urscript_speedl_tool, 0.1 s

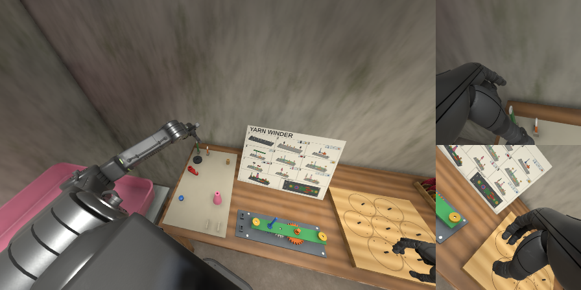R 494 486 45, 0 100 1, 7 -1 100, 33, tips 12 16 104, 20 62 105, 5 62 105, -9 34 55, -18 33 50. L -104 491 547, 47 85 24, 37 6 -93, 60, tips 12 10 103, 13 -88 104, 5 -37 63, -8 -34 55, -18 -33 50. Base. Camera 700, 0 72 70, 100 0 0

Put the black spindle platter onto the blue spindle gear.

speedl(in_tool([0.000, 0.000, 0.000, 0.00, 0.00, 0.00]), a=5) # right
rq_move(149) # right
set_thumb([0.000, 0.000, 0.000]) # right
set_index([0.000, 0.000, 0.000]) # right
set_middle([0.000, 0.000, 0.000]) # right
set_ring([0.000, 0.000, 0.000]) # right
set_little([0.000, 0.000, 0.000]) # right
speedl(in_tool([-0.007, -0.002, 0.000, -0.04, 0.00, -0.04]), a=5) # left
rq_move(65) # left
set_thumb([0.000, 0.000, 0.000]) # left
set_index([0.000, 0.000, 0.000]) # left
set_middle([0.000, 0.000, 0.000]) # left
set_ring([0.000, 0.000, 0.000]) # left
set_little([0.000, 0.000, 0.000]) # left
set_base([0.000, 0.000, 0.00])
